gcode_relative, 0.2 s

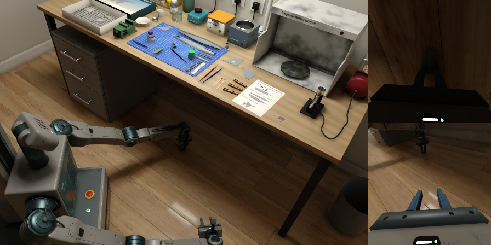R 769 -105 159, 0 87 -50, 100 0 0, 38. L 724 489 14, 0 0 -100, 86 52 0, 22. Camera 513 -819 1640, 11 69 -72, 99 -12 3

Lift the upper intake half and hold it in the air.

T2 G91 G1 X-0.3 Y-0.2 Z14.2 A0.0 B0.0 C0.0 S20.3
